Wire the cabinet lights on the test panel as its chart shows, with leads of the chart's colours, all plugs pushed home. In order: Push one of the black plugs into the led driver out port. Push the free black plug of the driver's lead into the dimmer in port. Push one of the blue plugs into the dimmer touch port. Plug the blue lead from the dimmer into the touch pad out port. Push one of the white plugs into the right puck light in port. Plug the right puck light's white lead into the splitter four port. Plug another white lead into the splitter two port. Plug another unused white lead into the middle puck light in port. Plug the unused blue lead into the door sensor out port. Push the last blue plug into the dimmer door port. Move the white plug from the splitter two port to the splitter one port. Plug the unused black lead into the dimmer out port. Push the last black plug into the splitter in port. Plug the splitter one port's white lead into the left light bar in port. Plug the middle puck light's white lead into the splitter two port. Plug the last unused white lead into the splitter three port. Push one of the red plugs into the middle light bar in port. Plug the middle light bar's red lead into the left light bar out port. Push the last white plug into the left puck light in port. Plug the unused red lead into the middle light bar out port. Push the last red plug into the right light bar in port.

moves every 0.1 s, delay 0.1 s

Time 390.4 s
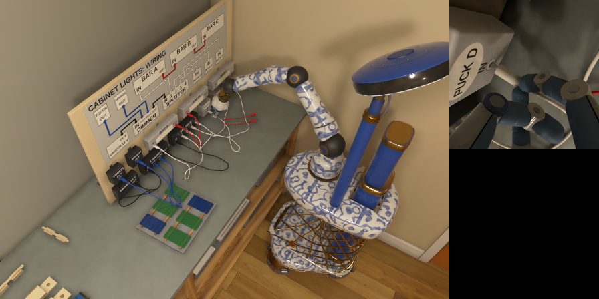C549 R485826604467592523576540448012t500527601i507500642m493500642e578739567

hold
hold
R497496502
R496493503
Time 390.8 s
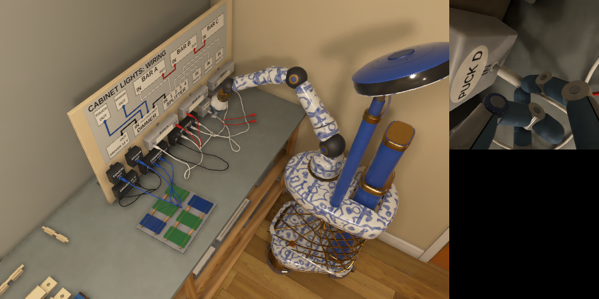C549 R485826604467592522576540448012t500528601i507502643m493502643e578740567

R495493504
R493496505
R492498506
R491499507
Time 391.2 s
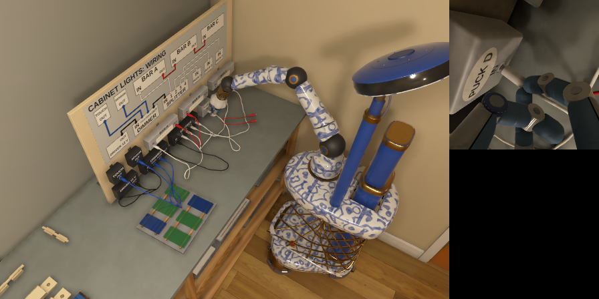C549 R483824605467592522576540448014t500528601i507505643m493505643e577740567

R490499507
R491499506
R492499505
hold
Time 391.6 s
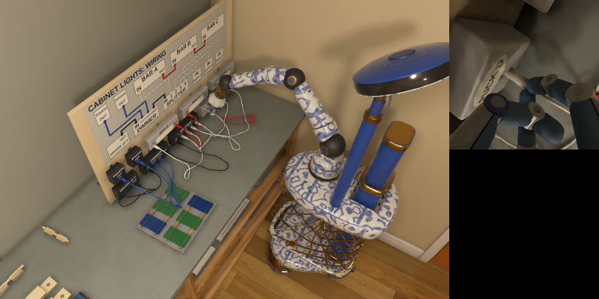C549 R482823606468592522576539448018t500528601i507509644m493510644e575743568

hold
hold
Ri508504499m492504499
Rt500501501
Ri508504499m492504499
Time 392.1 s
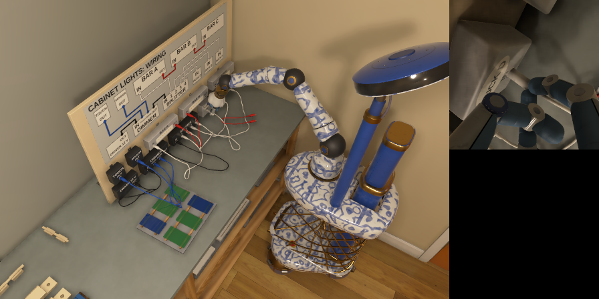C549 R481823607467592522576540448022t500528601i509511643m491512643e575743568

Ri509504499m491504499
R500500500500500500500i504501501m496501501
Rt500499499i500497503m500497503
R500500500t500499498i496494502m504494502
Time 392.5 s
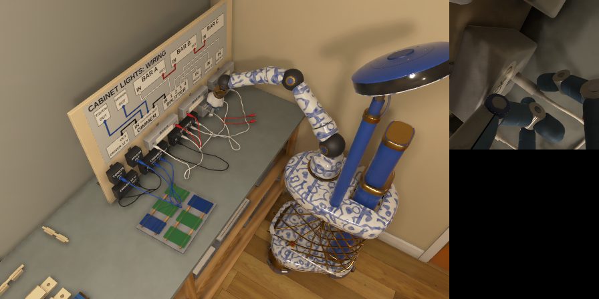C549 R480824608467592522576540448034t500529602i518515643m482515643e575743568

Ri497495502m503495502
Ri498497501m502496501
hold
Rt500500501i500499501m500499501
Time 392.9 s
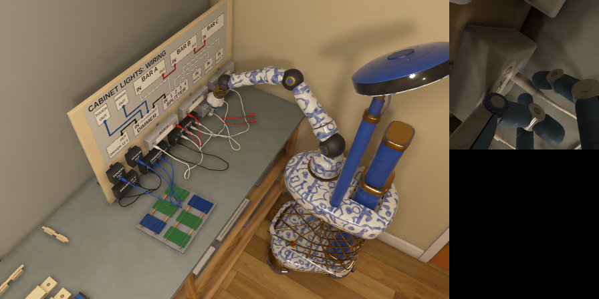C549 R480824607467592522576540448026t500528600i515509646m485509646e575743568

hold
R502498499t500501502
R509489494
R518478489
R527470484499501500500
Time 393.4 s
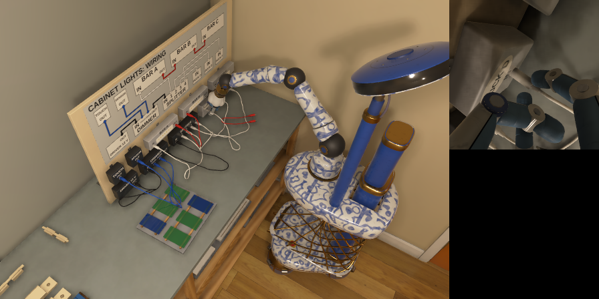C549 R482821606467592522576540448026t500528602i515509647m485509647e576741568

R532467484498504499500
R531471486496510497500
R527478489494517496500
R523484492492525495500
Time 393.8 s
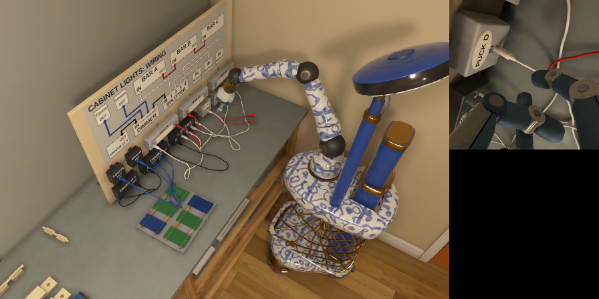C549 R496807599472593523568536436026t500529602i515509647m485509647e588727559

R522487494492531493500
R521490494492535492500
R520492495493537492500
R518495497496539492500
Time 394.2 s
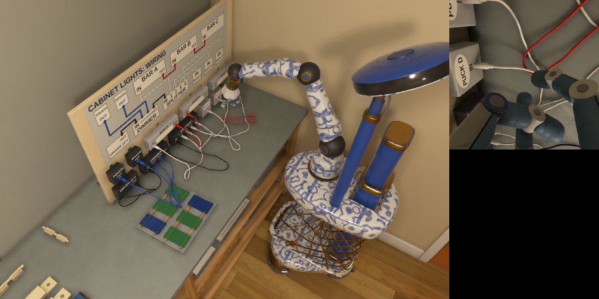C549 R506803596491597521532523408027t500529602i515509647m485509647e586725554

R516497498498539491500
R514500498500539491500
R514501499502539491500
R514502499505539491500
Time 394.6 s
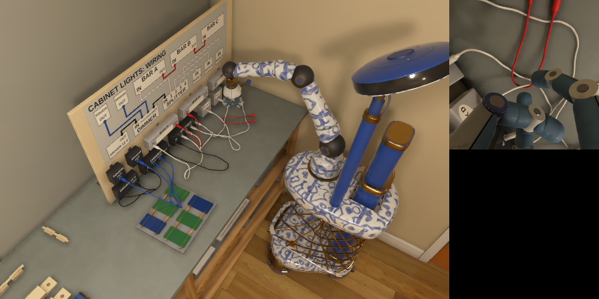C549 R512802596511598519486521403026t500529602i515509647m485509647e581727553

R513504499507539491500
R512506499509538491500
R512508499511537490500
R512510499513535490500
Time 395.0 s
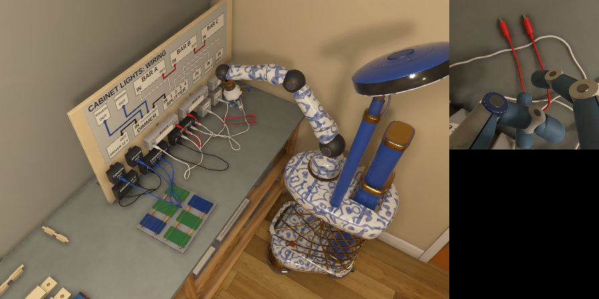C549 R519804595536592517436537432027t500529602i515509647m485509647e570734552

R511512500514533491500
R511514500513528492500
R510517500511522494500
R510523501508515496500
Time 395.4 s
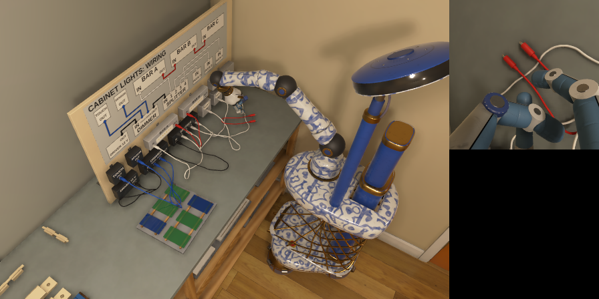C549 R524810595552584514421554472026t500529602i515509647m485509647e563740551

R509528501505509497500
R507530501
R504526500
R502516500
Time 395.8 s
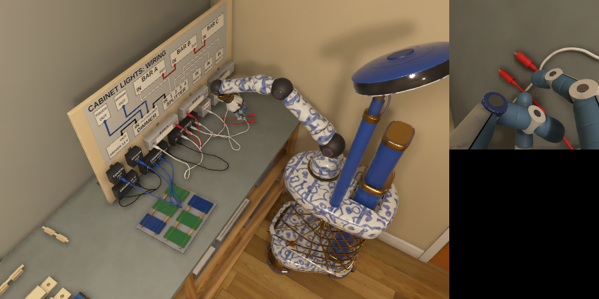C549 R527821595556582514421558481027t500529602i515509647m485509647e561743552

hold
hold
hold
R507506502500499500500
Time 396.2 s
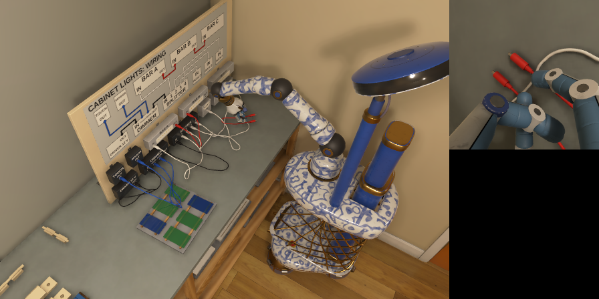C549 R527824595556582514421557480027t500529602i515509647m485509647e561744552

R514512504500498500500
R514514504
R510513503
R507512502
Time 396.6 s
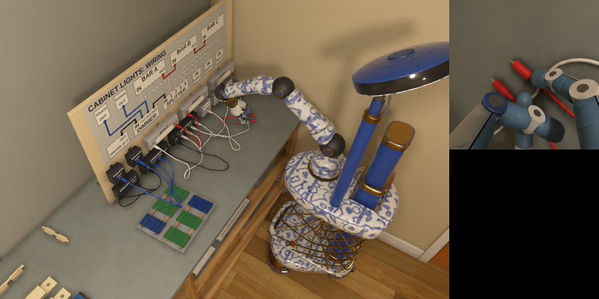C549 R532828596556582515421558479026t500529602i515509647m485509647e562742553

R505510501
R503509501
R501508501
hold
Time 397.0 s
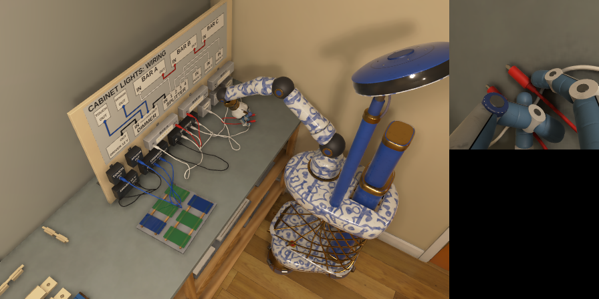C549 R534833597556582515421557479026t500529602i515508646m485508646e562743554

hold
R501502500i500503501m499503501
Ri501505501m499504502
Ri491499500m509498500
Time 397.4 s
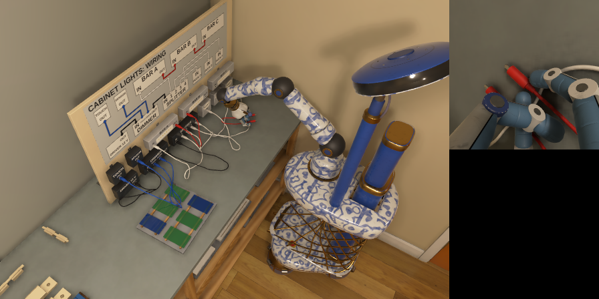C549 R534833597555582515421557479025t500529602i515507646m485507646e562743554

Ri483493491m517492490
Ri484493491m515493490
Ri490496494m510496493
Ri493500497m507501497
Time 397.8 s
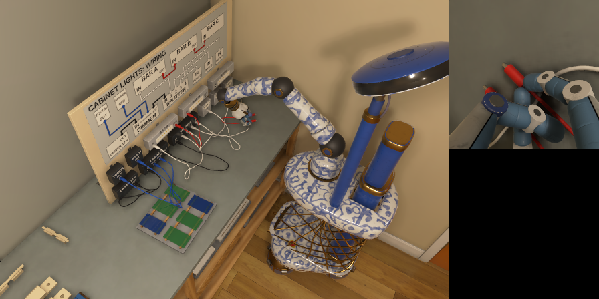C549 R534834597555582515421557479015t500529602i508502643m491501643e562743554

hold
Rt500500499i493501497
Rt500499498
hold
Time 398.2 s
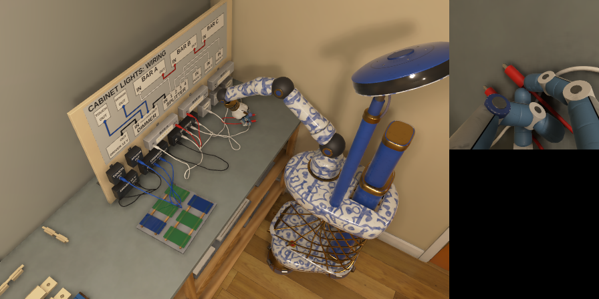C549 R534834597555582515421557479015t500529601i508504644m492503643e562743554

Ri494499497m506499497
hold
hold
hold
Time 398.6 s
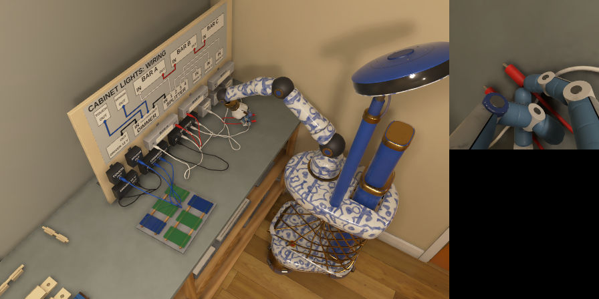C549 R534834597555582515421557479014t500528600i508504644m492503643e562743554

Rt500501502i490495495m510496495
Ri484492489m516493489
hold
Rt500500498i485496490
Rt500499498i485499491m516498490
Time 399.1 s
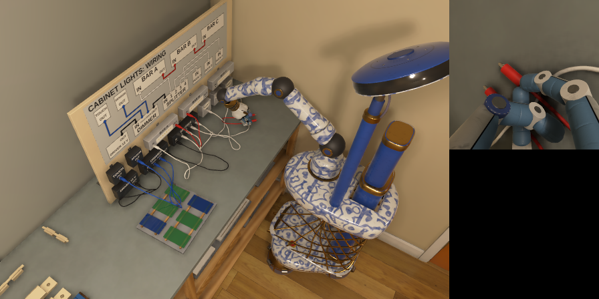C549 R534834597555582515421557479013t500529602i507499642m492499642e562743554

hold
Ri485500492
hold
hold
hold
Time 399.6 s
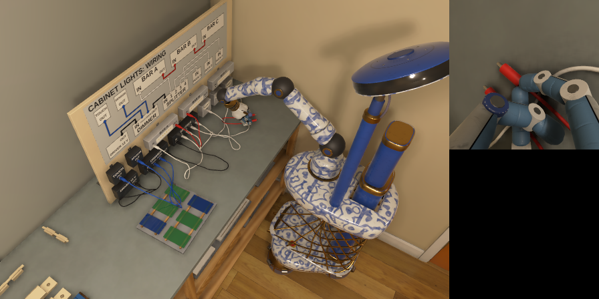C549 R534834597555582515421557479012t500528600i507499642m492499642e562743554

hold
hold
R499485499
R497470499500499500500
R494462498498496501500
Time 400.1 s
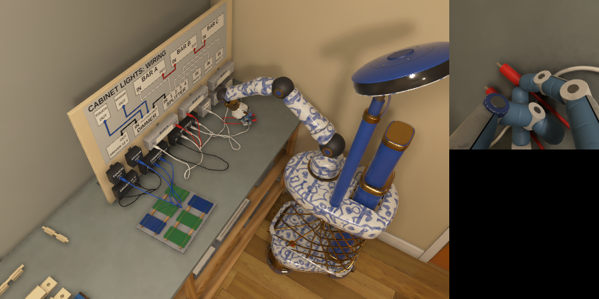C549 R533830597555582515421557479012t500527600i507499642m492499642e564741553

R492463497496492502500
R491468497493486504500
R490474497490481506500
R490479497488476507500
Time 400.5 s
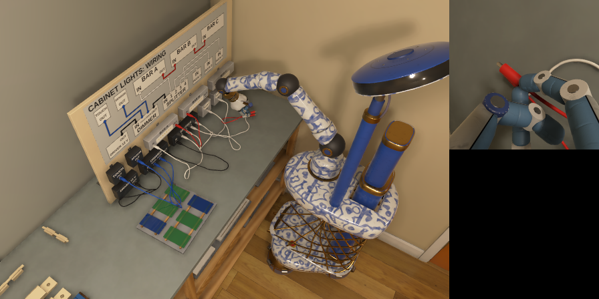C549 R530815596549586517423551462012t500528600i507499642m492499642e569734551

R490482497488472507500e521485502
R490485497490470507500
R490487498491470508500
R490488498492470508500
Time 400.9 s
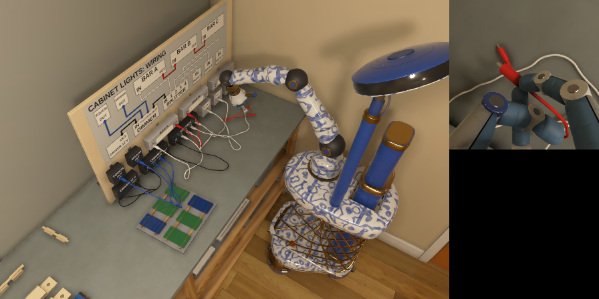C549 R525808595532593519442535427012t500527600i507499642m492499642e578728551

R489489498493469508500
R489490498495469507500
R489491498497468507500
R489492498499468507500
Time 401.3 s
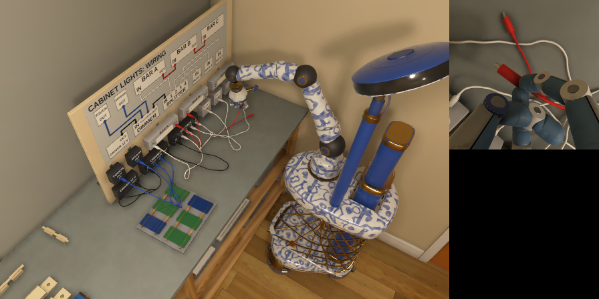C549 R520805594515597521473524407012t500528600i507499642m493500642e583724550

R488492499500468507500
R487493499501468507500
R487493499503468507500
R487494499505469507500
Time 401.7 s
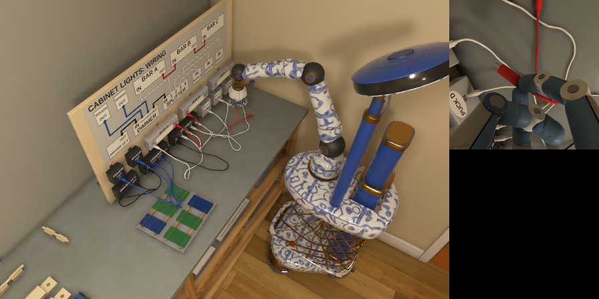C549 R514801593493597523522524405012t500528600i507499642m493500642e592720548

R486494499506469506500
R483495500507469506500
R481495501509470506500
R481495502509474506500
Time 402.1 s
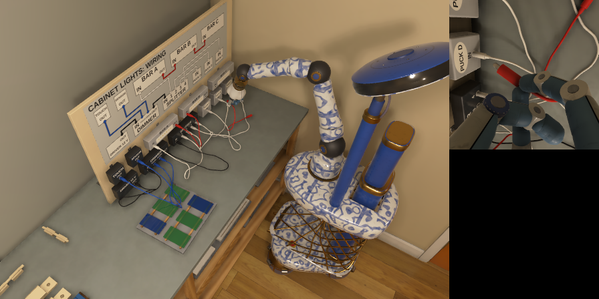C549 R506799593474593525558536427012t500527600i507499642m493500642e596719549

R479496503508478505500
R473498507506485503500
R469500511503492502500
R470501513
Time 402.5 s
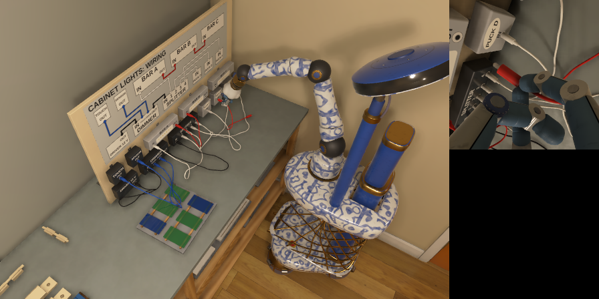C549 R496797596462589525574545450012t500528600i507499642m493500642e592722554

R475501513
R485501508501500501500
hold
hold
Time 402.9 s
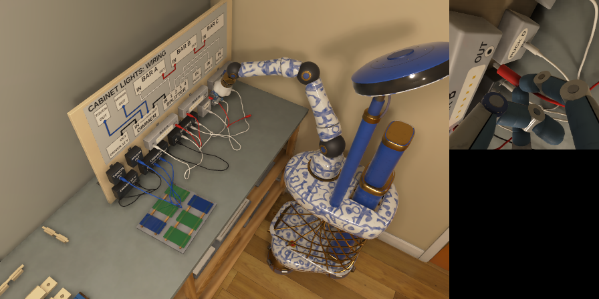C549 R487798600461589525574546451012t500527600i507499642m493500642e587727558

hold
hold
hold
hold
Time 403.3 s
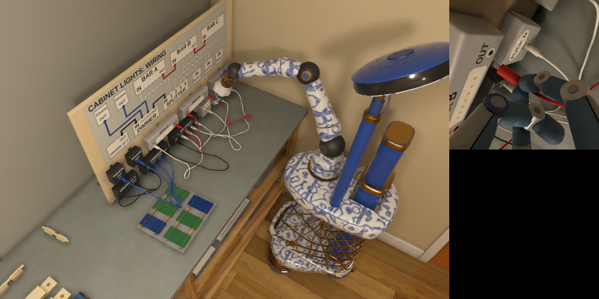C549 R487798600461588526574547451012t500528600i507499642m493500642e587727558

R499499503497501496500
R497498506495501493500
R496499506496501493500
R496500505497501495500
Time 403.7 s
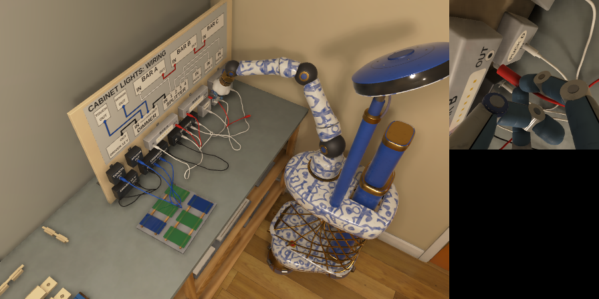C549 R486798601467592522576540449012t500528600i507499642m493500642e583731560

R496500503
R496500504
R495499504
R494499503
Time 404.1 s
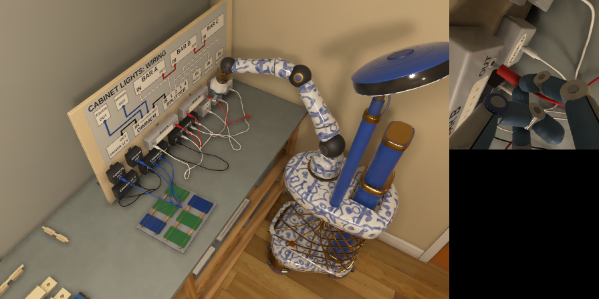C549 R485798603470593520577536447012t500527600i507499642m493500642e580734562

R495500502
R497500502
Ri485495491m516494489
Rt500500501
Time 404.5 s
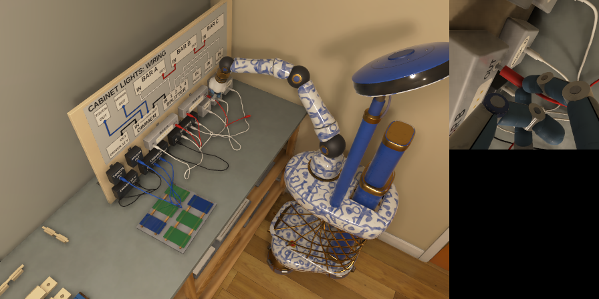C549 R484798603470593520577536447013t500528600i507503643m493503643e579735562

R499500501
R502500499t500501502
R505500496
R504502495
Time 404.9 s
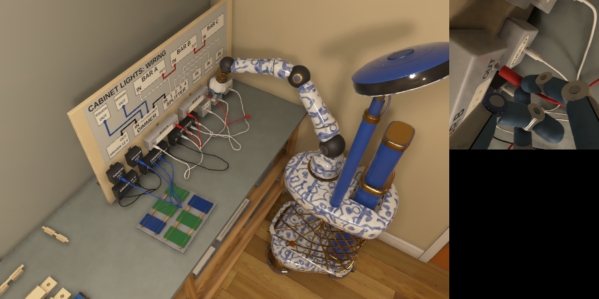C549 R485798603470593520577536447012t500528602i507501643m493501642e579734562

R501503497
R499502500
R497500501
R496499502
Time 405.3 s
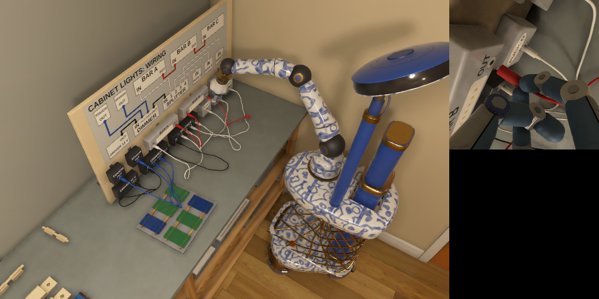C549 R485799602470593520577536447013t500529602i507500642m493500642e580733562

R495500503
R496500503
hold
hold
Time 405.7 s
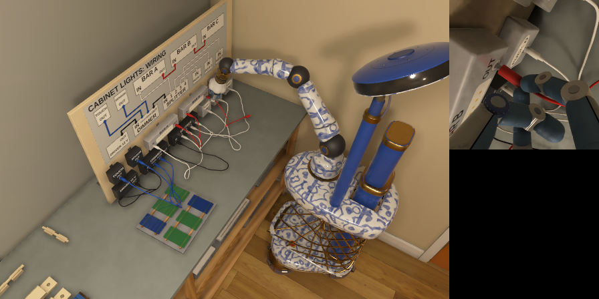C549 R484799603470593520577536447013t500529602i507501643m493501642e578735562

hold
R498499502
R497497503
R495497504
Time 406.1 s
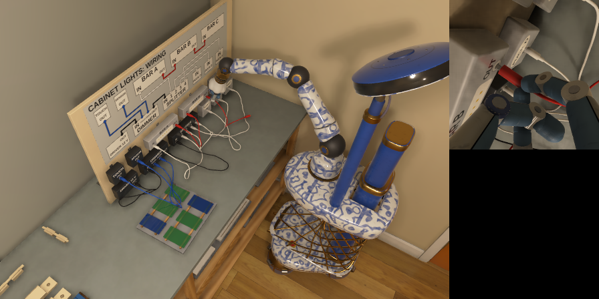C549 R484798603470593520577536447013t500529602i507502643m493502643e578735562

R493498505
R492499506
R491500506
R490500506
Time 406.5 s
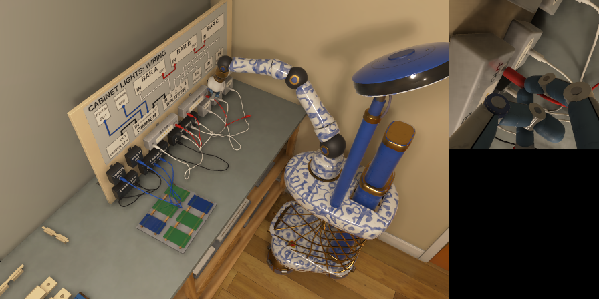C549 R482797605470593520577536447016t500529602i507506644m493506643e576737563

R491500506
R493499505
hold
hold
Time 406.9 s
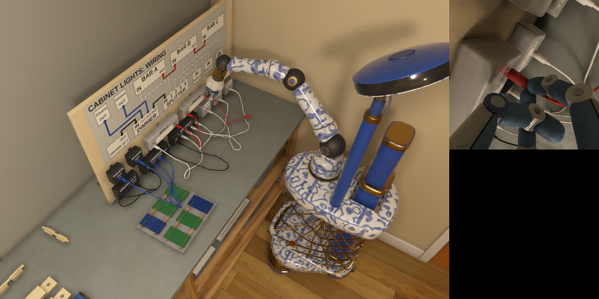C549 R481797605471594520577535447019t500529603i507509645m493510644e574739563

hold
Rt500499498i500499498m501498497
Ri508504499m492504499
Ri508504499m492504499
Ri509503499m492503499
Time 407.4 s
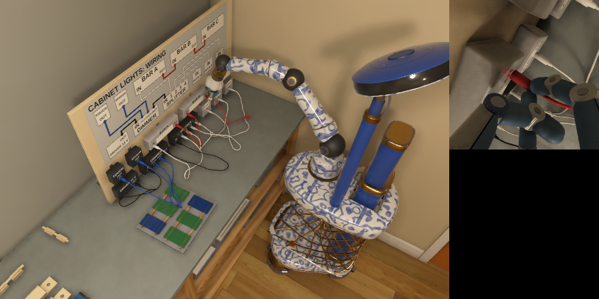C549 R479797606470593520577536447026t500528600i512512643m488512643e574739563

Rt500500501i508503500m493503500
Ri502499502m498499502
Rt500501502i499496503m501496503
Ri497495502m504495502
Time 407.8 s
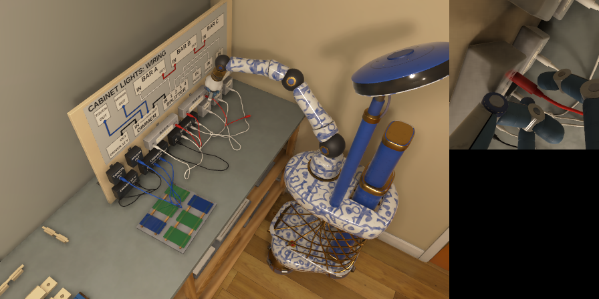C549 R479797606470593520577536447032t500528602i517513645m483513644e574739563

Ri498496501m502496502
hold
hold
R507487496
R514474493500501499500
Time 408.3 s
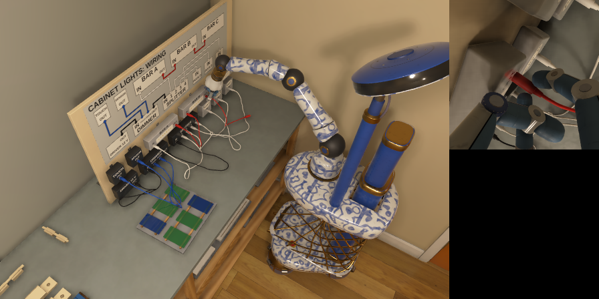C549 R480797606470593520577536447027t500529603i515509646m485509646e575738563

R521470492499504499500
R523475493498509498500
R523484495496515497500i500499501
R521492496495522495500
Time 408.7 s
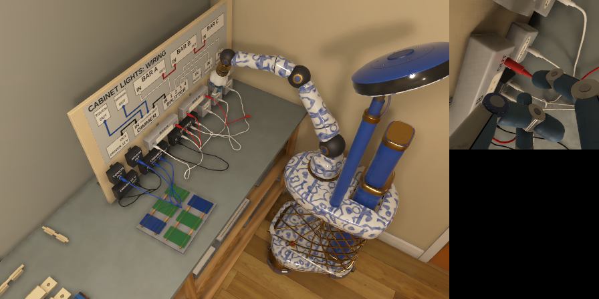C549 R488786603473594521572534440027t500529603i515509646m485509646e581731558

R520499498495530494500
R519503498495535493500i499500500m500499500
R519506499497538492500
R518510500499539492500
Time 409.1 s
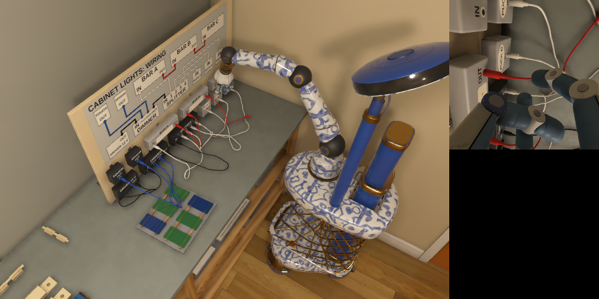C549 R497785602490597522541524412027t500529603i515509647m485509646e577731555

R517512500502539493500
R516513500504539493500
R516515501506539493500
R515517501507538493500
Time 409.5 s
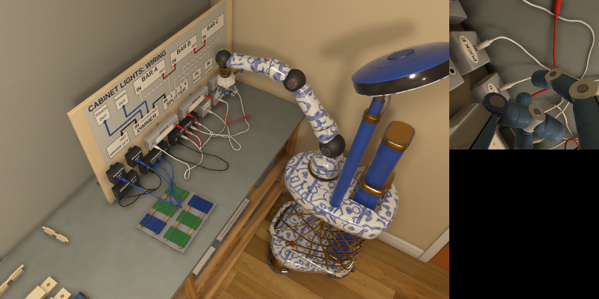C549 R505790602513596524489526404027t500529603i515509647m485508646e570735553

R516519500510537493500
R516521500512537493500
R516524501513535494500
R515526501514532494500
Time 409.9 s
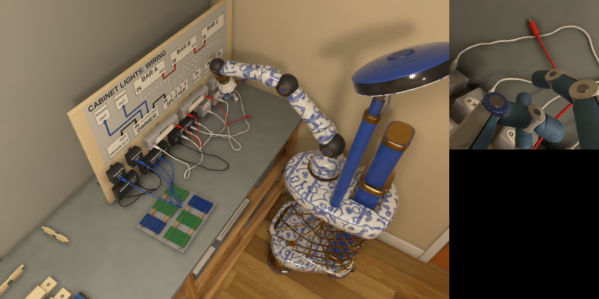C549 R513798602535590525445542428027t500529603i515509647m485508646e564740552

R514527501513526495500
R513527501511520496500
R513531501508513498500e497505504
R511535501505507499500
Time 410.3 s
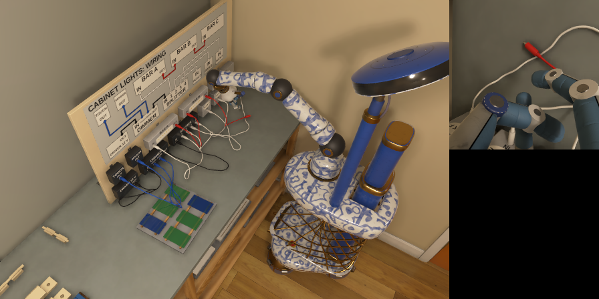C549 R519810603550583525427556460027t500529603i515509647m485508646e560744552

R508533501
R505527500500501500500
R502516500
hold
